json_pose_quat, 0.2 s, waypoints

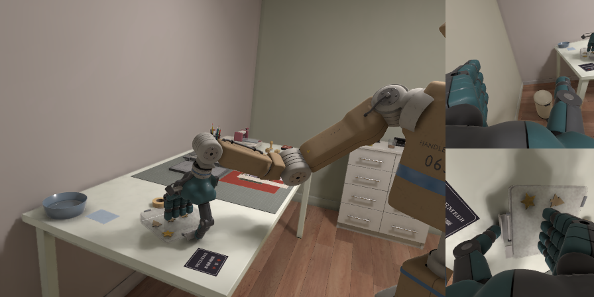R 601 -464 45, 8 -23 -97, 29 -93 24, 88, tips 0 -55 180, 43 58 183, 14 58 183, -14 58 183, -43 58 183. L 624 269 261, 77 -63 -10, -64 -73 -24, 156, tips 0 97 180, 43 -93 183, 14 -93 183, -14 -93 183, -43 -93 183. Camera 898 347 510, -43 -87 -24, -90 42 7
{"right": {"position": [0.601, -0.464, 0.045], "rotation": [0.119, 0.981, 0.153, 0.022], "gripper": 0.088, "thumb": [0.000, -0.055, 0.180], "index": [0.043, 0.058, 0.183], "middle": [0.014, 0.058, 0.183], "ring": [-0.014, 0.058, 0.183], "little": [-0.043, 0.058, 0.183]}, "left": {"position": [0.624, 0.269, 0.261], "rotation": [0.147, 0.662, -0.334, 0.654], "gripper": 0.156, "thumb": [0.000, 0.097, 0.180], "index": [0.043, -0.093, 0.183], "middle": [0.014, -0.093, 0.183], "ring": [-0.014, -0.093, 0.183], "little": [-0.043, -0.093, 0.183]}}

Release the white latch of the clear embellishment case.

{"right": {"position": [0.594, -0.462, 0.044], "rotation": [0.138, 0.977, 0.158, 0.030], "gripper": 0.082, "thumb": [0.000, -0.054, 0.180], "index": [0.043, 0.056, 0.183], "middle": [0.014, 0.056, 0.184], "ring": [-0.014, 0.056, 0.184], "little": [-0.043, 0.056, 0.184]}, "left": {"position": [0.625, 0.268, 0.260], "rotation": [0.146, 0.662, -0.335, 0.654]}}
